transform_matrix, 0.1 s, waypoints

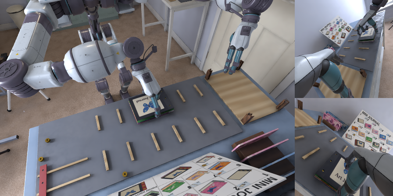R 726 83 848, 0 0 -100, 100 5 -1, 81, tips 18 -6 153, 30 52 80, 7 139 153. L 733 490 941, -1 0 -100, -72 69 0, 119, tips 22 14 152, 30 -130 154, 6 -130 154. Base. Camera 1129 -100 1449, -56 23 -80, 41 91 -3
right matrix: -0.050 0.999 -0.005 0.726 0.999 0.050 -0.005 0.083 -0.005 -0.005 -1.000 0.848; gripper: 0.081; thumb: 0.018 -0.006 0.153; index: 0.030 0.052 0.080; middle: 0.007 0.139 0.153
left matrix: -0.694 -0.720 -0.006 0.733 -0.720 0.694 0.000 0.490 0.004 0.004 -1.000 0.941; gripper: 0.119; thumb: 0.022 0.014 0.152; index: 0.030 -0.130 0.154; middle: 0.006 -0.130 0.154
base: 0.000 0.000 0.000

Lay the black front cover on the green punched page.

right matrix: -0.050 0.999 -0.005 0.726 0.999 0.050 -0.005 0.083 -0.004 -0.005 -1.000 0.838; gripper: 0.065; thumb: 0.018 0.006 0.154; index: 0.030 0.051 0.080; middle: 0.008 0.125 0.156
left matrix: -0.694 -0.720 -0.006 0.733 -0.720 0.694 0.000 0.489 0.004 0.004 -1.000 0.942
